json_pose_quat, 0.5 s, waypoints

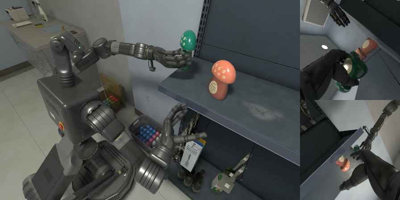R 244 -548 1094, 84 -48 25, 51 86 -4, 96, tips 15 -12 123, 21 106 124, 4 106 125, -13 107 122, -28 104 102. L 443 -383 1203, 61 -75 26, 77 64 5, 78, tips 15 -1 125, 22 -95 125, 4 -91 126, -12 -91 122, -27 -92 108. Camera -73 -642 1501, 52 48 -70, 65 -76 -3
{"right": {"position": [0.244, -0.548, 1.094], "rotation": [0.759, 0.145, 0.595, -0.221], "gripper": 0.096, "thumb": [0.015, -0.012, 0.123], "index": [0.021, 0.106, 0.124], "middle": [0.004, 0.106, 0.125], "ring": [-0.013, 0.107, 0.122], "little": [-0.028, 0.104, 0.102]}, "left": {"position": [0.443, -0.383, 1.203], "rotation": [0.725, 0.277, 0.543, -0.321], "gripper": 0.078, "thumb": [0.015, -0.001, 0.125], "index": [0.022, -0.095, 0.125], "middle": [0.004, -0.091, 0.126], "ring": [-0.012, -0.091, 0.122], "little": [-0.027, -0.092, 0.108]}}

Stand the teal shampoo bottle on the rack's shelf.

{"right": {"position": [0.244, -0.547, 1.094], "rotation": [0.759, 0.144, 0.595, -0.221], "index": [0.021, 0.105, 0.124], "middle": [0.004, 0.106, 0.126], "little": [-0.029, 0.105, 0.102]}, "left": {"position": [0.444, -0.400, 1.180], "rotation": [0.725, 0.278, 0.547, -0.313], "gripper": 0.063, "thumb": [0.016, -0.035, 0.123], "index": [0.020, -0.067, 0.125], "middle": [0.004, -0.084, 0.125], "little": [-0.028, -0.094, 0.108]}}
